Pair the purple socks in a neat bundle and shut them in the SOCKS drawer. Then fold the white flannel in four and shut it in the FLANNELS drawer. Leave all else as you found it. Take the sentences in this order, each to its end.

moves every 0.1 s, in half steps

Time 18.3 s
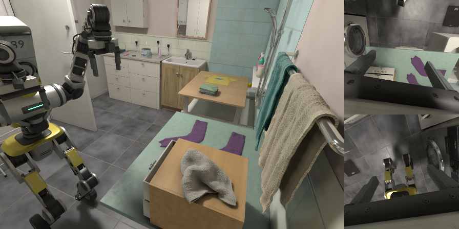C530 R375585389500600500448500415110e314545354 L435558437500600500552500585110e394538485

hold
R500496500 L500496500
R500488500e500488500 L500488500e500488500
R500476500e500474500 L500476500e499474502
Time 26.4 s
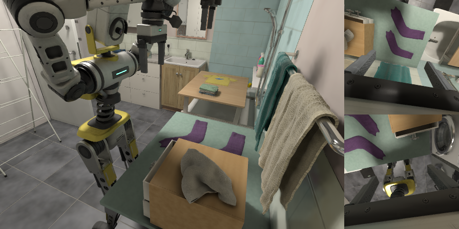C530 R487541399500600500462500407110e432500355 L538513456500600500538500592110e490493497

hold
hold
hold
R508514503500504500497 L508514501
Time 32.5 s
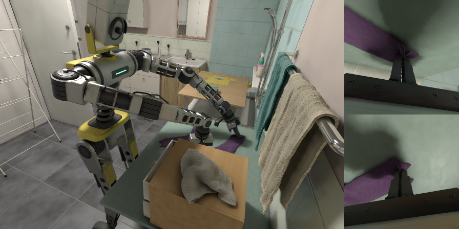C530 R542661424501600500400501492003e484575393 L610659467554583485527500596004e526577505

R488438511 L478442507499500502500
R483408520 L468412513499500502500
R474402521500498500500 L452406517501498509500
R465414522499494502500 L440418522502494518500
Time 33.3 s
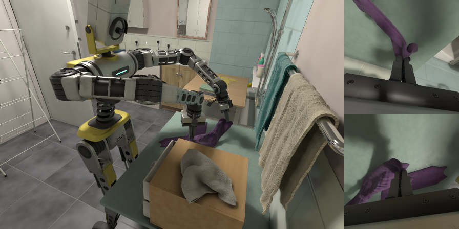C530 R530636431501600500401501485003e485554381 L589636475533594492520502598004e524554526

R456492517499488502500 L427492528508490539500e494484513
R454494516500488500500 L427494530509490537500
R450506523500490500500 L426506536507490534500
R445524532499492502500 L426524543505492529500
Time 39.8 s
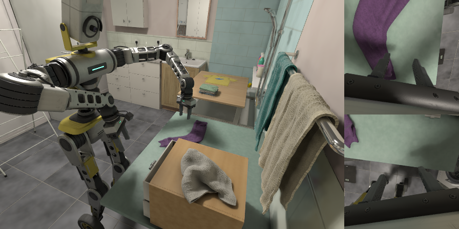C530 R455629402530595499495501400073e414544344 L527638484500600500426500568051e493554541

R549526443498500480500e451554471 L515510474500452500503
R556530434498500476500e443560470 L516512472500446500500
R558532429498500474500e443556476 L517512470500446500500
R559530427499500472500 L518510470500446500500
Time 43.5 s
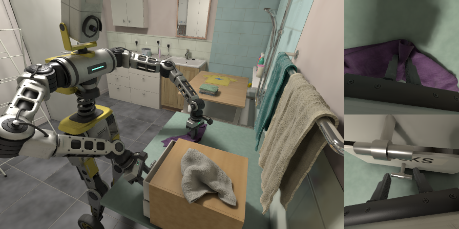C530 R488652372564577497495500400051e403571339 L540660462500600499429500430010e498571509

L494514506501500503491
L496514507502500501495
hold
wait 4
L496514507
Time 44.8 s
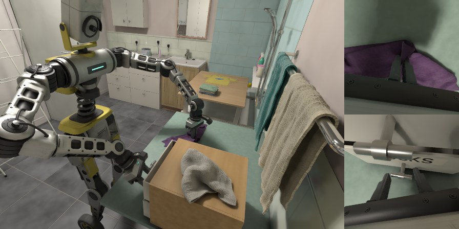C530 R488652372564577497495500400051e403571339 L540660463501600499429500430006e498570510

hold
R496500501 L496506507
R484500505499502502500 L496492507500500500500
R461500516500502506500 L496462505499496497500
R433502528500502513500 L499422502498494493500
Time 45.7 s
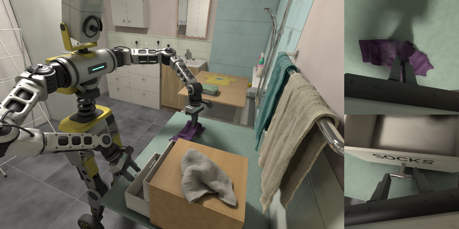C530 R471652380557582499495502400051e393570337 L540638463508600496433503426006e498554522

R407504538499502516500 L493392489494492492500
R411504539501500517500 L481398481492490493500
R423504533501500517500 L466410463489490494500
R443504525500500513500 L450426447489490496500
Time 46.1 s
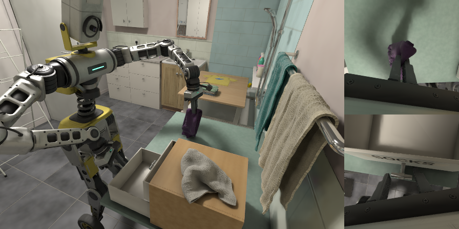C530 R454652387550587500495503400051e386571336 L537616460515599492438503421006e496543526

R463504517499502508500 L440440435488492498500
R480504510500502506500 L433450429487492500500
R490502505501502504500 L432456426485490499500
R495502503 L431458424485490499500
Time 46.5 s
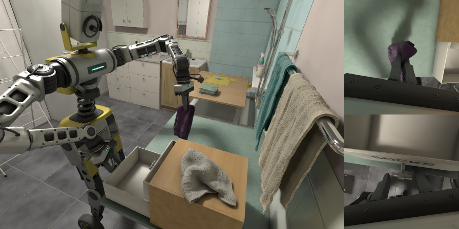C530 R448652389547588501495503400051e385571336 L522602444518597483444496417006e495537522

R495502503501502503500 L430458426485490499500
L430458426485490499500
L430458426485492499500
L430458426485492499500
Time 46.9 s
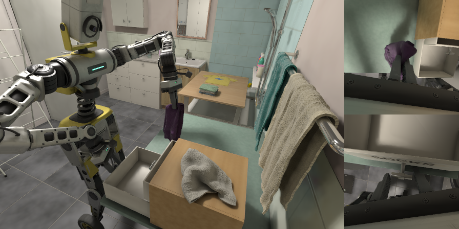C530 R448652389547588501495503400051e385571336 L507593428520595474450487414006e494532514

L431464424487492500500
L435472419489490501500
L438486414492492499500
L442500409494494500500
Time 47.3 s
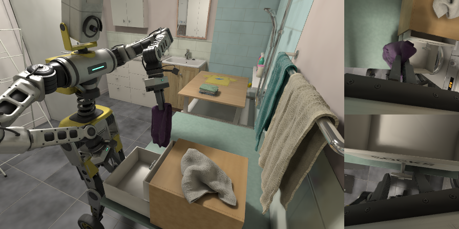C530 R448652389547588501495503400051e385571336 L493587411522592468455481413006e491528499

L450518411496494501500
L455532415
L464550431500496500500
L478570452
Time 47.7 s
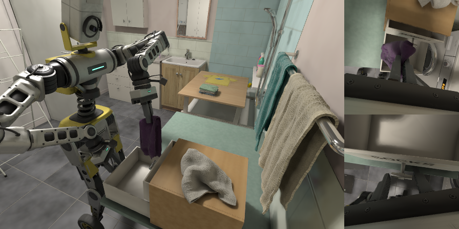C530 R448652389547588501495503400051e385571336 L483594393523592468458480411006e486531480

L487582470
L489586475
L484578465496500501500
L479566451493502502500
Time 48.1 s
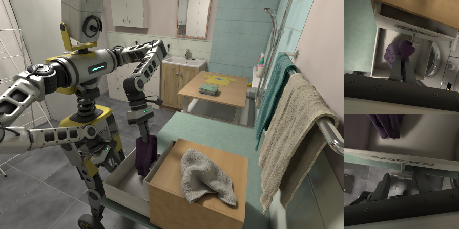C530 R448652389547588501495503400051e385571336 L481611386523592468459479411006e484541471

L474558440493502502500
L472556438493502502500
L474558439493500502500
L476558441493500502500
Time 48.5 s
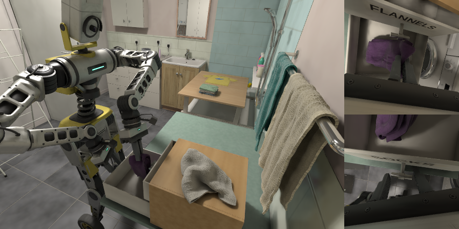C530 R448652389547588501495503400051e385571336 L475624373521591463458475413006e478552461

L482556460496496505500
L496556494499488508500
L511552525503482510500
L521546545507480511500
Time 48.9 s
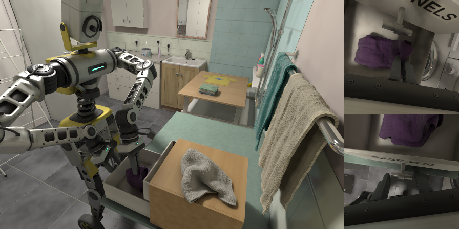C530 R448652389547588501495503400051e385571336 L474636371519592465466472410006e474561457

L523542550509480511500
L519542549509480511500
L518542546509482510500
L518540542509484510500
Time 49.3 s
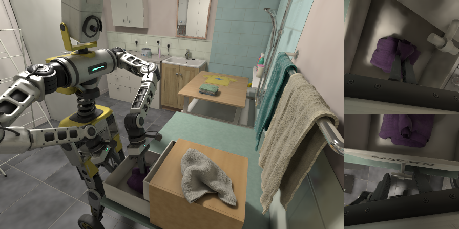C530 R448652389547588501495503400051e385571336 L478644380516595472479476405006e478564461

L513536536508486509500
L513528530506488506500
L511518525505494504511
L509502522
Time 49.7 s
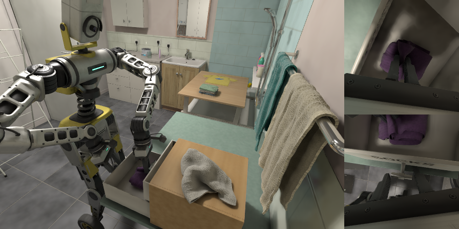C530 R448652389547588501495503400051e385571336 L481651387513597479489480403011e480568464

L504480520500500500511
L500454519
L493430521
L489414521
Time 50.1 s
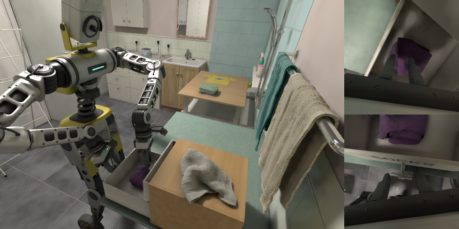C530 R448652389547588501495503400051e385571336 L481642392513597479490480403028e485561469

L486406523
L487402525
L490414524
L492438516
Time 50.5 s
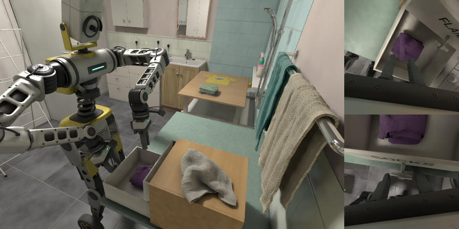C530 R448652389547588501495503400051e385571336 L479623397514597479490480403028e488548475

L495466509
L499486504
hold
hold
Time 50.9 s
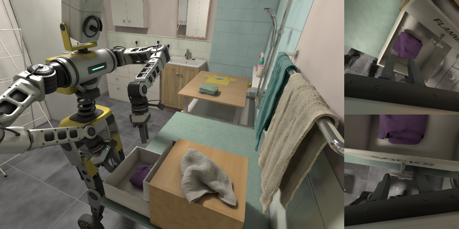C530 R448652389547588501495503400051e385571336 L478618398513597479490480403028e488545477

R497502501 L501500503500500500503
R512502496501502496500 L505496516502500501500
R532502487499502489500 L512492534
R564504473498502480500 L524486561504500501500
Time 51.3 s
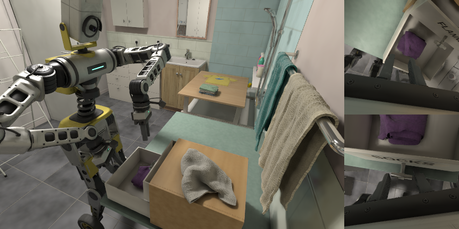C530 R452652388550586500496502400051e385571336 L479617403513597480490481402031e490544480

R582510462491492476500 L535480584507500504500
R596518484487478477500 L539476598507500504500
R604528537490466473500 L538476599507500504503
R622528638503450467500 L541480603509500505500
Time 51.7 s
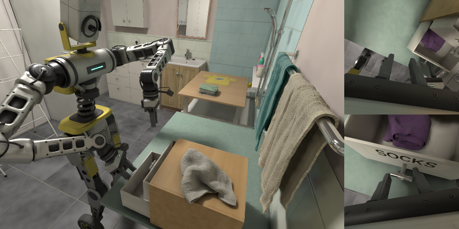C530 R468653381563577496507489401049e383583339 L487612423511598485490486402034e495540498

R604546617522476465500 L545482604508500507500
R506500502499500502500 L499506485498500499500 B500500500
hold
hold
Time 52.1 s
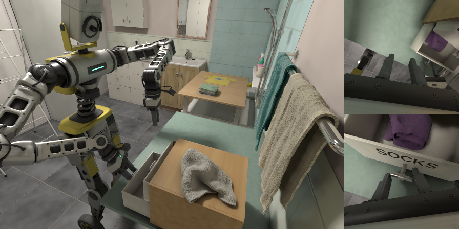C530 R469653381562578495507488401048e382586340 L487612423511598485490486402034e496540501

hold
hold
R503500503e475536517 L499502496
R504500506e499508504 L499502497
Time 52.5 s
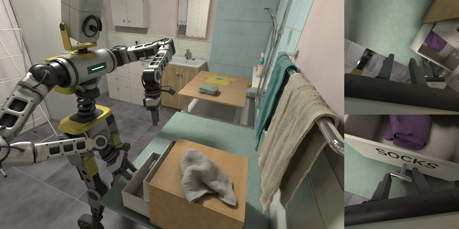C530 R469653381562578495507488401048e380588341 L487612423511598485490486402034e496540500

Re517482493
R503500503503502499500e515482494
Re504496499
hold
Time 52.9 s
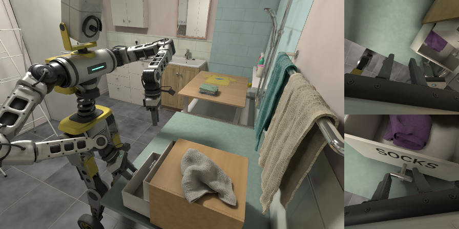C530 R469653381562578495507488401048e382586340 L487612423511598485490486402034e496540500

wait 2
L500500500
R503500503
R503500503503502499514e501502503
Re504498501 L503498510
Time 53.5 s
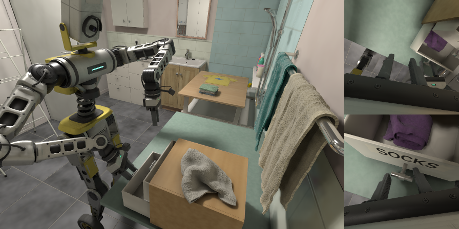C530 R469653381562578495507488401050e382586340 L487612423511598485490486402034e496540500

L509494522501500503500
R499500496504502501500 L518490546503500503500
R492504497511504506500 L528484573505500504500
R485508501517506512500 L537484591505500504500e499490590
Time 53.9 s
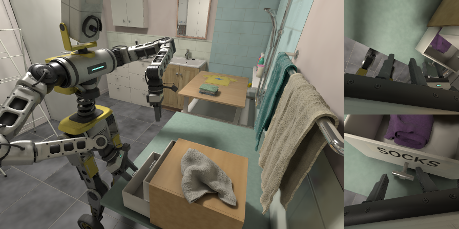C530 R468653381561579498506493400062e381585340 L491610433509599486490487401034e496539510

R480508508525506515500 L541488596507500504500e495494591
R478508507525506515500 L546494596507500504500e489500587
R482506504521506513476 L548500594507500504500
R488504504514504509500 L550502595507500504500
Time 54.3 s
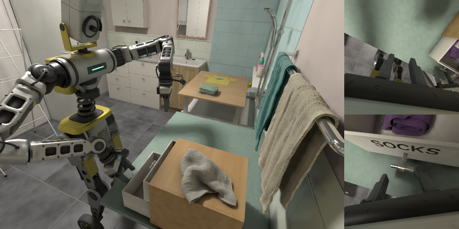C530 R464655383553585509501509400051e380582339 L500608453506599491490491401034e494540529

R497502503507502504463 L550502595507500504500
L550504595507500504500
R500500500 L551504593507500504500
R507500498501500498500 L549504593507500504500e475508555
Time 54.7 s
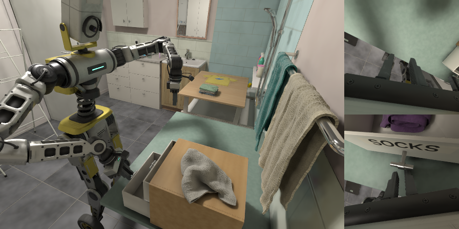C530 R463655383551585511500513401014e380582339 L511609473502600495490495401034e490543544

R520500492501500496500 L548504590507500504500
R535500484504502495500 L540502575506500502500
R548500478505502491500 L528502554504500501500
R560500474506504489500 L516502529504500501500
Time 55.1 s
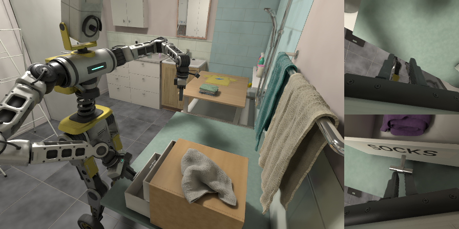C530 R469655381554583513500515401014e382583339 L519609489500600498490498401034e485545553

R563500471506504489500 L508502509
R560500472506504487500
R556500472506502487500
R548500476504502489500
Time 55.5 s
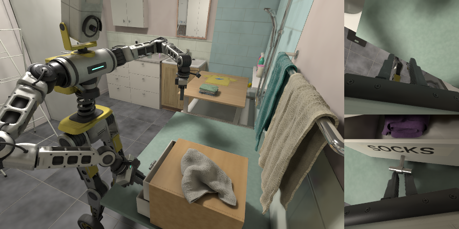C530 R481655376561578516499521402014e387585340 L520609490500600500490500400034e485545553

R544500477504502489500
R539500479504502489500
R532498481501502490500
R522498486501502492500
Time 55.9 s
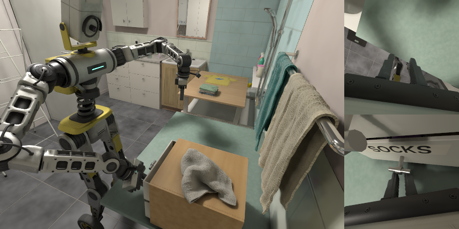C530 R488656373566573517500523403014e390586341 L520609490500600500490500400034e485545553

hold
R506498494
hold
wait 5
R506498496
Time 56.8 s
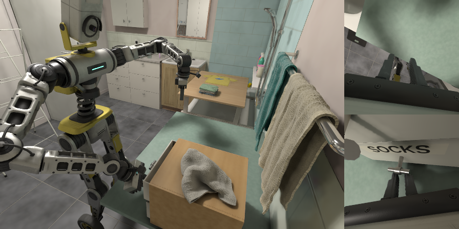C530 R489656372568571517500524403014e390586341 L520609490500600500490500400034e485545553

R508498494
R511498493
R513496494
R513496494
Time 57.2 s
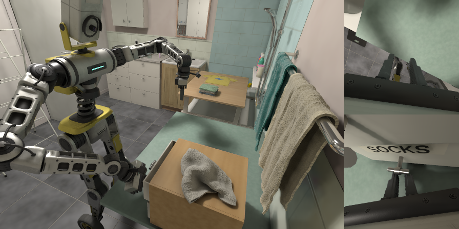C530 R490656372568572517500524403014e391586341 L520609490500600500490500400034e485545553

R513496494
R513496494
R513496494
R513496494
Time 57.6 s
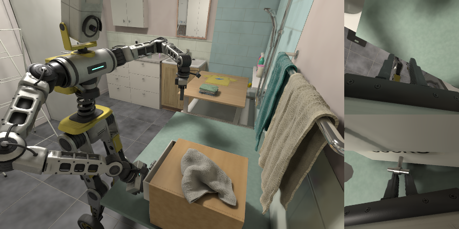C530 R492656371568572517500524403014e392586341 L520609490500600500490500400034e485545553

R513496494
hold
R508496496
R506496496
hold
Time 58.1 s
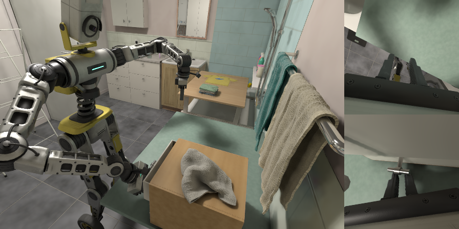C530 R493656370568572517500524403014e393586341 L520609490500600500490500400034e485545553

hold
R496492501499500502500 L504500508
R483488507498500506505 L510502520500496500500
R462474519496502513500 L519502538500492500500
R440462528495504521504e477470486 L527504551500490500500
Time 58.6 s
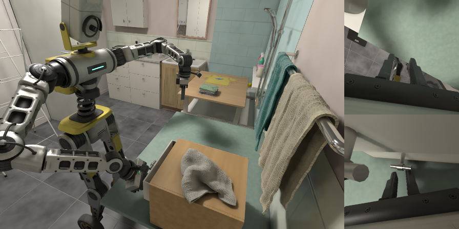C530 R489653372564575516498522403019e391585340 L522610494500600500493500400034e484546555

R442444527495506528500 L533504560500490500500
R458430519495512532504 L532506561500490500500
R473418512495516534500 L533506560500488500500
R478414509495516534503 L533504560501488498500
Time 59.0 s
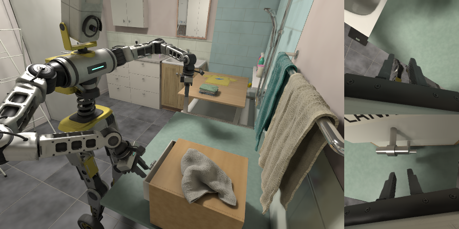C530 R480639376548588508486517402026e391577338 L529611507499600499501499400034e481548560

R485414508497518533500 L529502552501490498500
R492412506499520529500 L522502541500492500500
R501412503499524527500 L513502523500494500500
R511414499501528523504 L505502510
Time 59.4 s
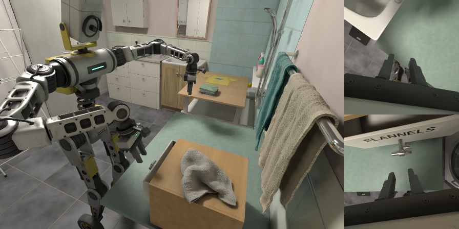C530 R478620377529596501469511406029e401570338 L534611516500600499507499400034e479549562

R522416499502530520500
R531420496503532516500
R538426494502534513500
R543432491502536511503
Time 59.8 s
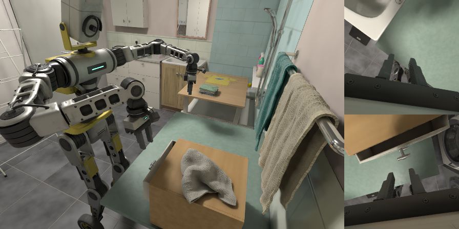C530 R484603376516599498446507416033e413563342 L534611516500600499507499400034e479549562

R551444488501536509500
R561456483500536506500
R571474478497534503500
R580488474495534503500
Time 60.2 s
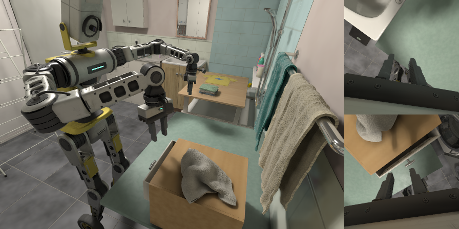C530 R494594374510599495428504431036e426558349 L534611516500600499507499400034e479549562

R588502471496534501500
R592508470496534499500
R579510474494530498500
R555508481494520498500
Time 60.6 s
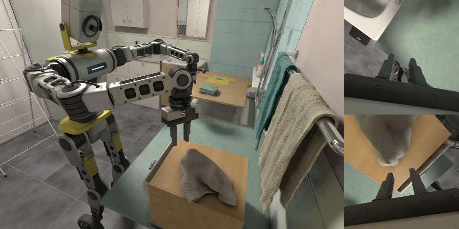C530 R514594367507599490412501453036e440554363 L534611516500600499507499400034e479549562

R532506487496510499500
hold
hold
hold
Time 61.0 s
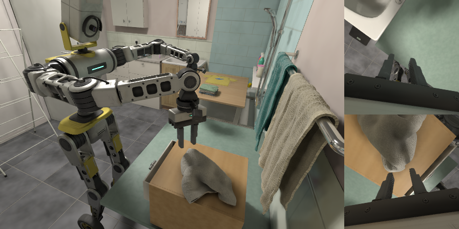C530 R518595366506599488410501457036e443553368 L534611516500600499507499400034e479549562

R501512498501500496500
R503528497502500494496
R502546494504500493500
R502554494504500493500
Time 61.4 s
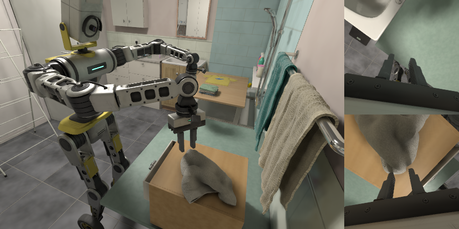C530 R518600365510599490410504457032e442557365 L534611516500600499507499400034e479549562

R502548494
R503534497
R503524499
R502518501500500500492
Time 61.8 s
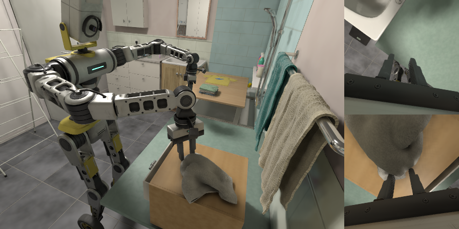C530 R519608364512599491410507457032e441561364 L534611516500600499507499400034e479549562

R504514501
R506510502500500500490
R506510502499500502492
R508510503499500502490
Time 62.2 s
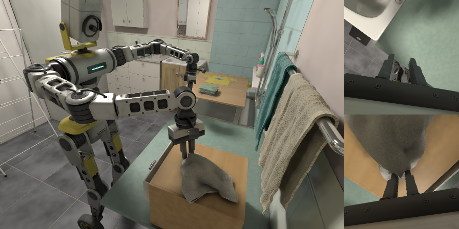C530 R520608365513599491410508457017e441561365 L534611516500600499507499400034e479549562

R508510503
R508510503501500503494
R509512505501500503494
R507512504
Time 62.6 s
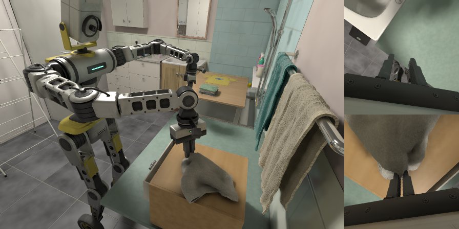C530 R521608365512599490410507457007e443561367 L534611516500600499507499400034e479549562

R505512504
hold
hold
R502506501502500501503
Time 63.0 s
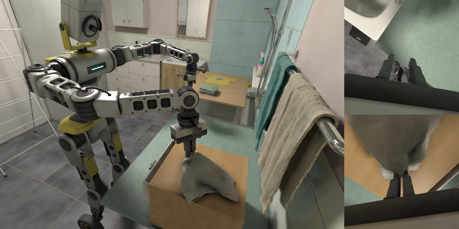C530 R522608366512599490410507457007e443560367 L534611516500600499507499400034e479549562

R500498500500500500514
R497488501496500501500
R490476503488500498507
R484464509479500495500
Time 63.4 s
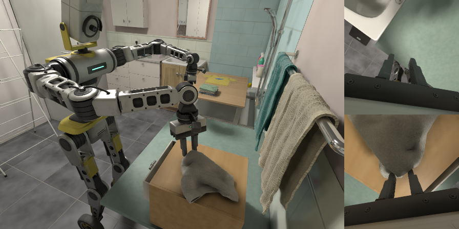C530 R520605366513598484410505457028e442559366 L534611516500600499507499400034e479550562

R479460512473500493504
R481464513474500495500
R485474508480502497500
R492486506488502498500
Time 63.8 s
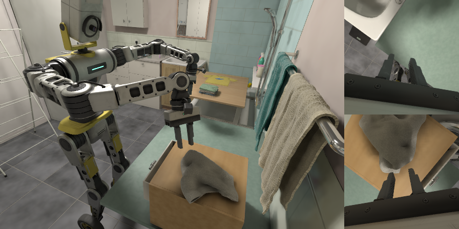C530 R517598368517593468410501457032e440556363 L534611516500600499507499400034e479549562

hold
hold
hold
R504502501506508502500
